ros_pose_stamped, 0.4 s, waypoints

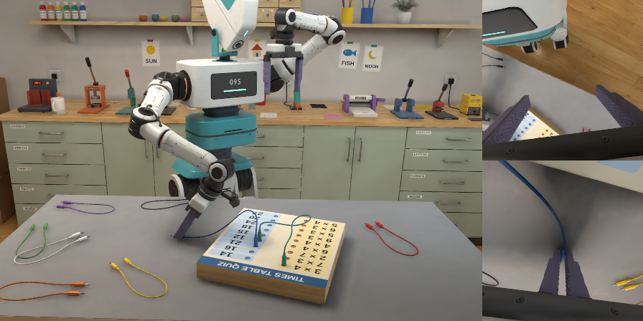R 443 -374 23, -37 -37 -85, 70 -72 1, 11. L 277 128 412, 0 0 -100, 0 100 0, 128. Base. Camera 1597 -873 660, -81 50 -30, 53 85 1
right_pose: {position: {x: 0.4426, y: -0.3743, z: 0.0228}, orientation: {x: 0.892, y: 0.360, z: -0.252, w: 0.106}}
right_gripper: {position: 0.0105}
left_pose: {position: {x: 0.2772, y: 0.1284, z: 0.4121}, orientation: {x: 0.000, y: -1.000, z: 0.001, w: 0.001}}
left_gripper: {position: 0.1280}
base: {forward: 0.0000, left: 0.0000, turn_left: 0.000}

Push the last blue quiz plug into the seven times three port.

right_pose: {position: {x: 0.5295, y: -0.3217, z: 0.1194}, orientation: {x: 0.944, y: 0.321, z: -0.021, w: 0.074}}
right_gripper: {position: 0.0003}
left_pose: {position: {x: 0.2768, y: 0.1286, z: 0.4125}, orientation: {x: 0.000, y: -1.000, z: 0.001, w: 0.000}}
